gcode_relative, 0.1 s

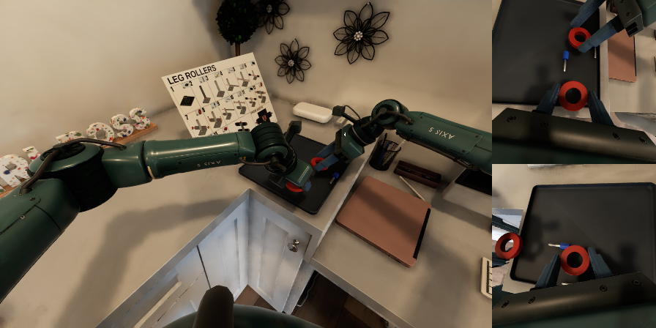R 558 -292 56, 25 52 -82, 89 -46 -2, 52. L 473 -189 67, 31 -49 -81, -81 -59 5, 52. Base. Head -7 40. Camera 113 -11 442, 76 -9 -64, -12 -99 0

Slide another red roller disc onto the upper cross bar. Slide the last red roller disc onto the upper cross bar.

T1 G91 G1 X2.9 Y4.5 Z11.7 A2.4 B3.4 C-3.2 S42.4
T2 G91 G1 X4.6 Y19.1 Z15.4 A-3.3 B2.9 C2.9 S42.4
